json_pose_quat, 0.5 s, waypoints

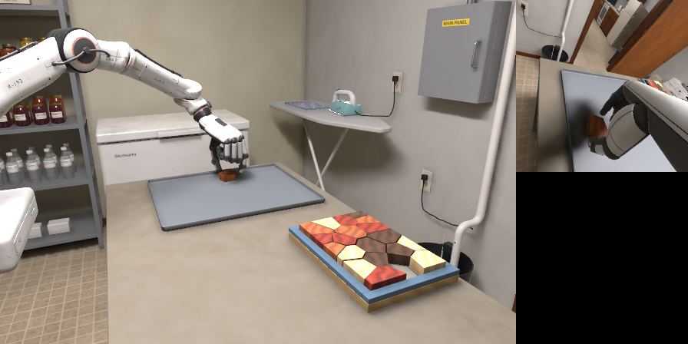R 752 343 883, -1 0 -100, 74 -67 0, 37, tips 22 26 177, 22 107 178, 9 62 105, -14 57 94, -30 56 84. Base. Camera 391 -847 1283, 35 88 -32, 93 -37 -2
{"arm": {"position": [0.752, 0.343, 0.883], "rotation": [0.000, 0.914, 0.405, -0.004], "gripper": 0.037, "thumb": [0.022, 0.026, 0.177], "index": [0.022, 0.107, 0.178], "middle": [0.009, 0.062, 0.105], "ring": [-0.014, 0.057, 0.094], "little": [-0.030, 0.056, 0.084]}, "base": [0.000, 0.000, 0.000]}

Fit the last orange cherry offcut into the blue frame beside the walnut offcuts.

{"arm": {"position": [0.752, 0.343, 0.874], "rotation": [0.000, 0.914, 0.406, -0.003], "gripper": 0.016, "thumb": [0.022, 0.033, 0.177], "index": [0.022, 0.100, 0.178], "little": [-0.030, 0.055, 0.085]}}
